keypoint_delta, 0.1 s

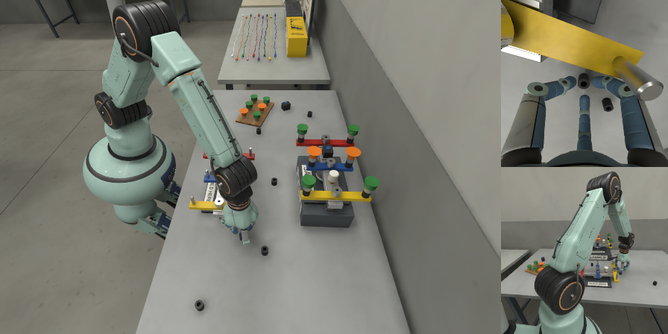R -46 684 382, 1 100 -1, 96 -1 -28, 29, tips 0 -23 147, 19 11 147, -19 12 146. Base. Camera 723, -2 73 69, 100 3 0

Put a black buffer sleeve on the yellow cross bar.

R499516501509501499492501502t500503499i497498499m502499499 B500500500
